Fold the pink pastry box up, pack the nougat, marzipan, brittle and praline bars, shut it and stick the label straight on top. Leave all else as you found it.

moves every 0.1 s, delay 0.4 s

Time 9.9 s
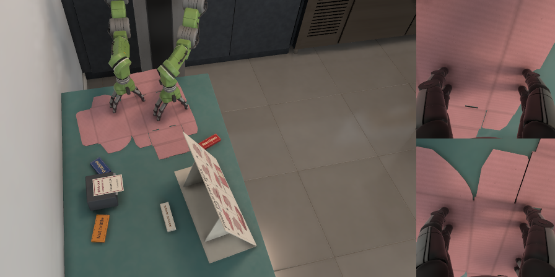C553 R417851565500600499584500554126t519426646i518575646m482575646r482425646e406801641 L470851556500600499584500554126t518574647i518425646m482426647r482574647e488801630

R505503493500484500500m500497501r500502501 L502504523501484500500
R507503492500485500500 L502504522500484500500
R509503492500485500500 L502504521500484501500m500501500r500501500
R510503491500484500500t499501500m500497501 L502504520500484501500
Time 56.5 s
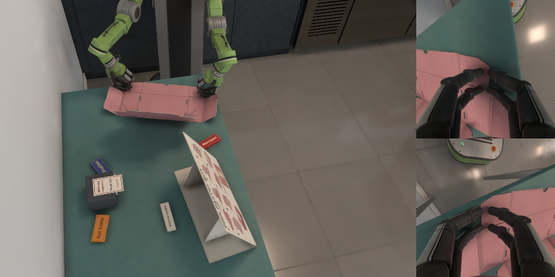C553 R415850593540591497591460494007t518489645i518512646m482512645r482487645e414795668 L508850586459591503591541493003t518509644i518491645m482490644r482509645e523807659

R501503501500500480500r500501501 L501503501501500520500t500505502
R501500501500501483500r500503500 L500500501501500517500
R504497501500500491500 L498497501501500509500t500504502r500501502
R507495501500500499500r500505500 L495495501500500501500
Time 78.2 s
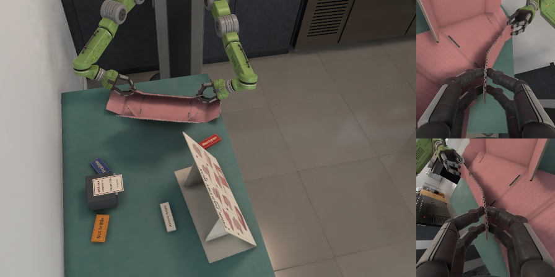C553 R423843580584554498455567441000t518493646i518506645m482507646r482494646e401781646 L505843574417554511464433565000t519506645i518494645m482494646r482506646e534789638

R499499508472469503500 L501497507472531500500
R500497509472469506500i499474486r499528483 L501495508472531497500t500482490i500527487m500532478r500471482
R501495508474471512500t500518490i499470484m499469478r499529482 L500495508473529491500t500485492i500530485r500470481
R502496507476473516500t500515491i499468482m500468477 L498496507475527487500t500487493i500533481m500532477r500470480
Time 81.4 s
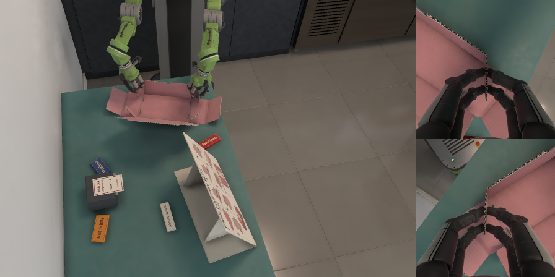C553 R428839578521598504580485442000t519495646i518507645m482505645r482492646e419788653 L500840573480598506588515545000t518507645i518494646m482495645r482507646e517788646

Rt500499500i500501500m500501500r500499500 Lt500501500i500498500m500499500r500501500
Rt500498499i500502499m500501499r500499499 Lt500501499m500499499r500501499
Rt500498500i500502500m500502500r500498500 Lt500502499i500497499m500498499r500502499
R500500501500501500500t499490499i500510500m500510500r500491499 Lt500509500i500490500m500490500r500510499
Rt499485500i500515501m500516501r500485500 Lt500516501i500485500m500483501r500515500
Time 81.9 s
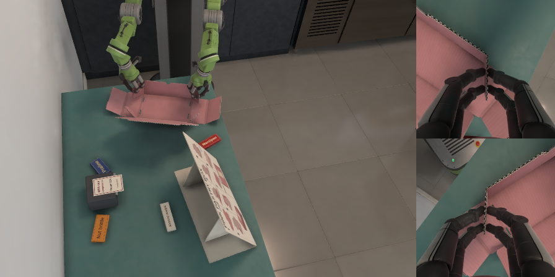C553 R428839578521598503580485442000t519493647i518509646m482507646r482491647e419788653 L500839573480598506588515546000t518509646i518493647m482493646r482509647e517787646

Rt499481500i500519501m500520501r500482500 Lt500519501i500481501m500480502r500518501
Rt500482501i500520501m500520501r500482500 Lt500518501i500480501m500480502r500519501
Rt500482500i500519500m500520500r500482500 Lt500517500i500480500m500481500r500519500
Rt500482500i500519500m500519500r500482500 Lt500518500i500480500m500481500r500519500
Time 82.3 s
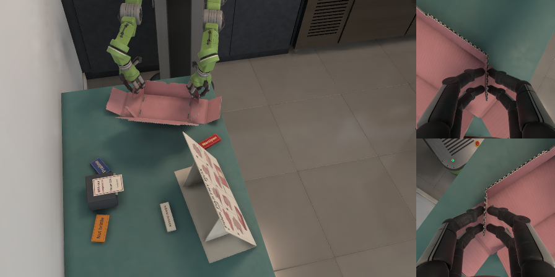C553 R428840578521598503580485442006t519489646i518512646m482510645r482488647e419788653 L500840573480598506588515546007t518512645i518489646m482490645r482512646e517788646

Rt500482500i500519500m500519500r500481500 Lt500518500i500481500m500480500r500519500
Rt500482500i500520500m500519500r500481500 Lt500518500i500481500m500480500r500519500
Rt500483500i500518500m500518500r500482500 Lt500516500i500483500m500483500r500517500
Ri500511500
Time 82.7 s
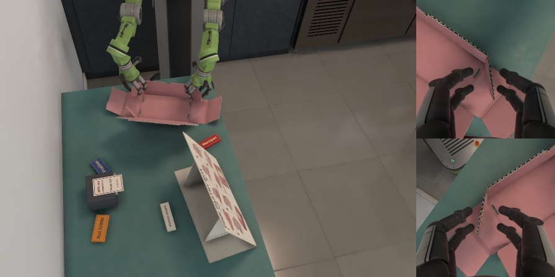C553 R428840578521598503580485441051t518467647i518534647m482532646r482467646e419788653 L500840573480598506588515546052t518535647i518467647m482467647r482533647e517788646

hold
hold
hold
hold
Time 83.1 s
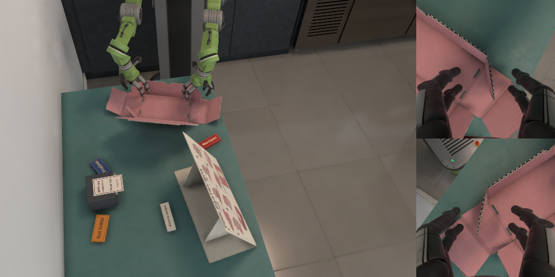C553 R428840578521598503580485441097t518444647i518557647m482555647r482445647e419788653 L500840573480598506588515546097t518557647i518444647m482444647r482556647e517788646

hold
hold
L500499501
R500499501
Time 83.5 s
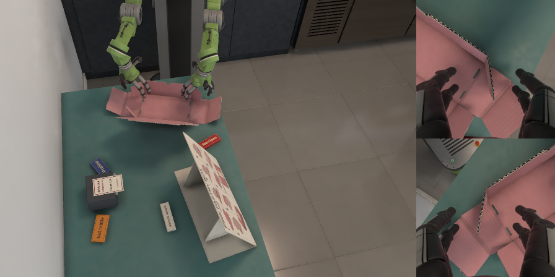C553 R428840578521598503580485441108t518438647i518562647m482561647r482439647e419788653 L500840573480598506588515546108t518562647i518439647m482439647r482561647e517788646

R500498501 L500498501
hold
R500497501 L501497501
R499494501 L502494501
R497487501 L503487500
R495479500 L504478500
R493474498501504499500 L507473498501496501500
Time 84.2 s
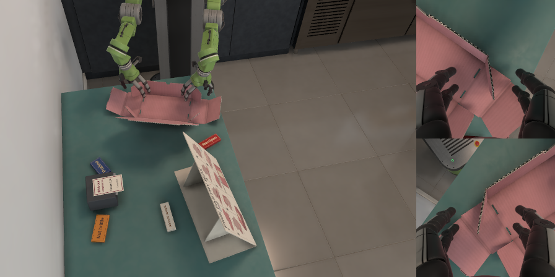C553 R428839578521598503580485441108t518438647i518562647m482561647r482439647e419788653 L500839573480598506588515546108t518562647i518439647m482439647r482561647e517787646

R489473495503511498500 L510473494503489502500
R486479491506521496500e491485485 L513480490506480504500
R484489487508530494500e494495489 L515490486509470506500e511485482
R482498485510535493500e493500491 L516497483511464506500e513490482
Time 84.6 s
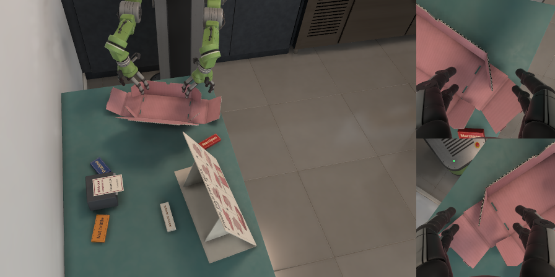C553 R427832578521598503579485441108t518438647i518562647m482561647r482439647e419785653 L501832573480598506587515547108t518562647i518439647m482439647r482561647e517784645

R482501485511537492500 L516500483511463506500
R482500485511537492500 L516500484510463506500
R482500486510537493500 L516500485510463506500e514498489
R487500490507529495500e490491495 L513499489507471505500e510503492
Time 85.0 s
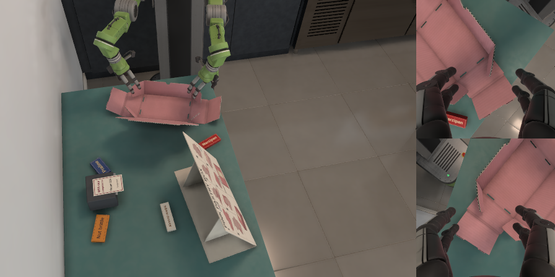C553 R420826574529596503552487416108t518438647i518562647m482561647r482439647e415779648 L507826567471595508564513576108t518562647i518439647m482439647r482561647e521776640

R494499496503514497500 L506500495503486503500
L501499500
L500500502
hold
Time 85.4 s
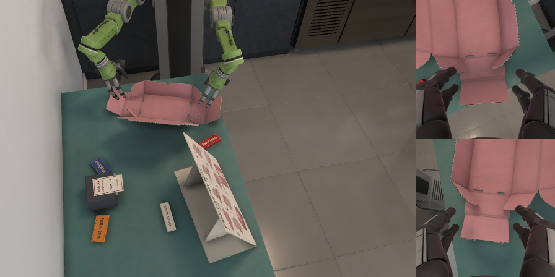C553 R413826567541591499499499400108t518438647i518562647m482561647r482439647e409776642 L513826560459591505514501599108t518562647i518439647m482439647r482561647e526773634

R499506501 L501512500
R497518500499501500500 L503534498500501500500
R497527500 L501547497500501499500
R499529500 L495545499499501498500
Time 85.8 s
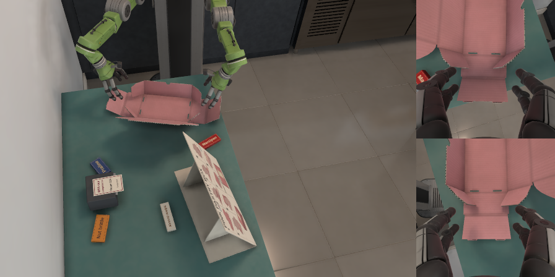C553 R412826566542591497492500400108t518438647i518562647m482561647r482439647e407774642 L514826559458591503508500600108t518562647i518439647m482439647r482561647e528774633

R501528501 L488534501499500497500
R503528502 L484523503499500496500
R507522502500500499500 L486512503499500496500
R515513501500501497500 L493506503
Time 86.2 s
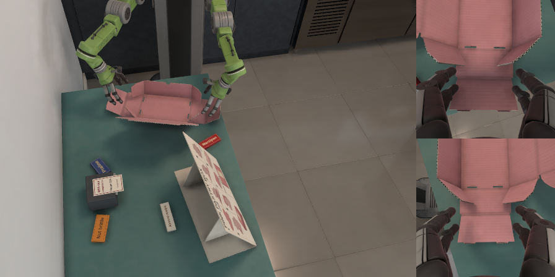C553 R411834566542590496491500400108t518438647i518562647m482561647r482439647e407778642 L514841557458591504509499600108t518562647i518439647m482439647r482561647e528779631

R521507499499501496500
R523506499499500495500
R523505499500500495500 L499505502
R523503499500500497500
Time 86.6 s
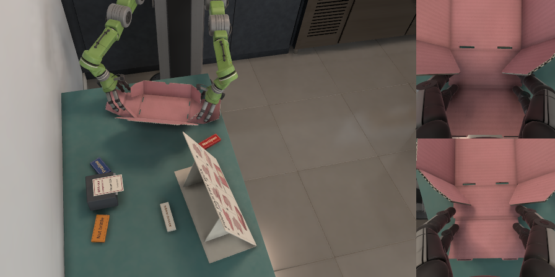C553 R414845566544590497492500400108t518438647i518562647m482561647r482439647e407783642 L509848558463593503509500600108t518562647i518439647m482438647r482562646e525784633

R523501499499500501500i500500499
R524500500500500505500
R526500500500500507500
R527500500500500508500t501500500i500499500
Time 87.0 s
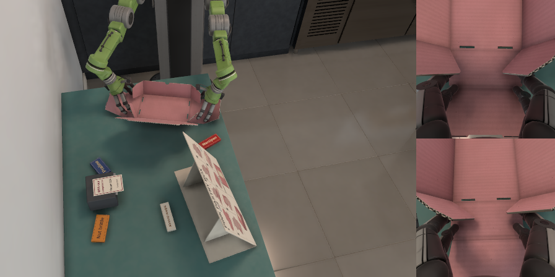C553 R423848565549587496491500400108t518438647i518562647m482561647r482439647e410785642 L509848558464593503509501600108t518562647i518439647m482438647r482563646e524785633

R526501500500500508500 Lm500499500r500498501
R525501499501500508500
R519501500501500506500
R509500500t501498500
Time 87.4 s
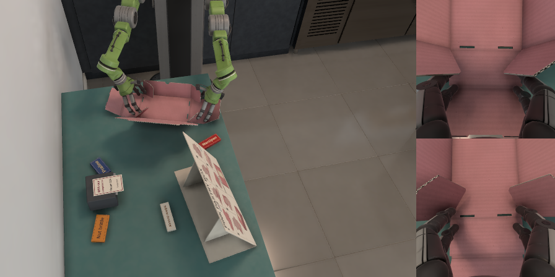C553 R433848564543590496491500400107t518439647i518562646m482561647r482439647e415785643 L509848558464593503509501600108t518562647i518439647m482438647r482563646e524785633

R491499501499500497500
R469498502499500490500 Lr500497501
R454498503499500489500t500499500
R450498503500500493500e476501498
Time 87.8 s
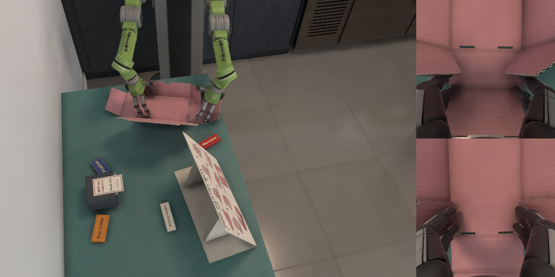C553 R442849564534594497491500400107t519439647i518561646m482561647r482438647e421785642 L509848558464593503509500600108t518562647i518439647m482438646r482563646e524784633

R462501502500500499500t499500500 L499503502500500503500
R483506501500500503500 L500498502500500507500
R497506501500500504500 L496496502501500509500r500497501
R501506502 L487498502500500510500
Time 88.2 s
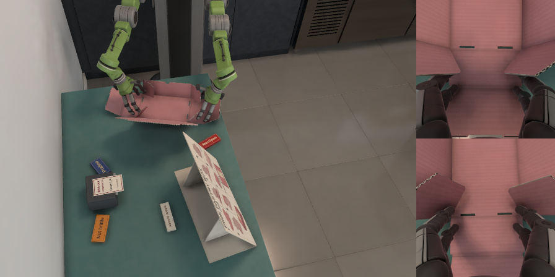C553 R428848565544589496491499400108t519437647i518561646m482561647r482438647e415785644 L509848558464593503509500600108t518562647i518439647m482438646r482563646e524784632

L480500502500500508500r500501500
L477500502m500501500r500502499
Rr500503501 L476500502500500499500
L476500502499500495500
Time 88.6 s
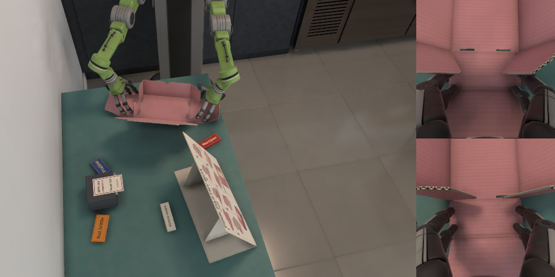C553 R421848565542591496491500400108t518437647i518561646m482562646r482436646e411785643 L507847558455589504509500600108t518562647i518439647m482437646r482560647e526784632

Rm500501500 L475501502499500493500i500499499
Rr500504501 L474501502499500492500t501499500
L475501502499500492500
L475501502500500493500
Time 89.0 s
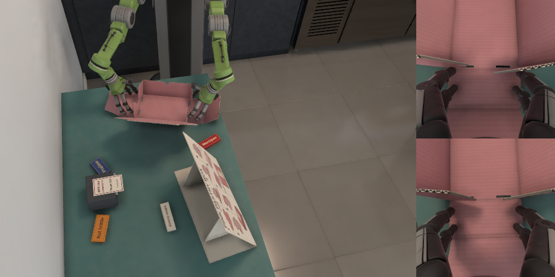C553 R421848565542591496491500400108t518438647i518561646m482562646r482436646e411785643 L498848559453588504509500600108t518562647i518438647m482438646r482562647e523785633

Rm500500501r500505502 L481501501500500495500i500499500
L491500501
L504500500500500501500t500501499
L519499499500500506500t500502499
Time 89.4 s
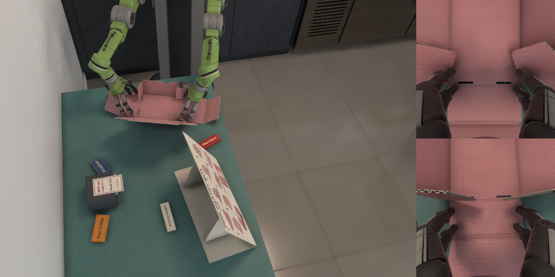C553 R421848565542591496491500400108t518438647i518561646m482562646r482437646e411785643 L488848560463593503509501600107t518561647i518438646m482438646r482562646e517785635

Rr500506501 L528499499500500509500
L530499499501500510500t500502500
L529498499501500511500
Rr500506502 L529496498501500513500
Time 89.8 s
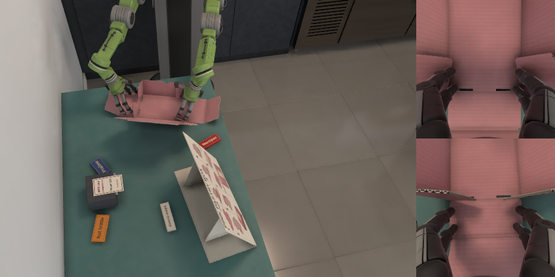C553 R421848565542591496491500400108t518438647i518561646m482562647r482437646e411785643 L486848560464593503509500600107t519561646i518438646m482438646r482562646e515785635

R499500502 L526488499502500518500
R497490502500500499500m500500499r500507502 L520475499502500526500t500499500e528492486
R494479502500500498500 L512466500502499531500e527497487
R493473502500499498500r500499499 L502462501502499532500
